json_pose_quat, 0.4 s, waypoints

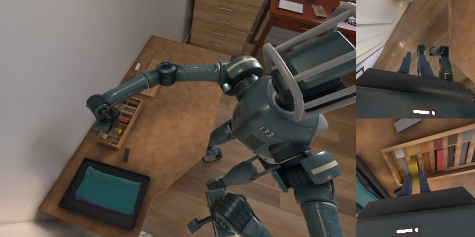R 631 -232 73, -1 0 -100, -62 -79 1, 18. L 360 223 181, 0 0 -100, -18 -98 0, 24. Base. Camera 491 174 808, -20 -44 -88, -94 33 5
{"right": {"position": [0.631, -0.232, 0.073], "rotation": [0.003, 0.946, -0.325, -0.002], "gripper": 0.018}, "left": {"position": [0.360, 0.223, 0.181], "rotation": [0.001, -0.996, 0.088, 0.001], "gripper": 0.024}, "base": [0.000, 0.000, 0.000]}

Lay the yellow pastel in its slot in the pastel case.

{"right": {"position": [0.635, -0.235, 0.043], "rotation": [0.003, 0.946, -0.324, 0.001], "gripper": 0.016}, "left": {"position": [0.360, 0.222, 0.181]}}
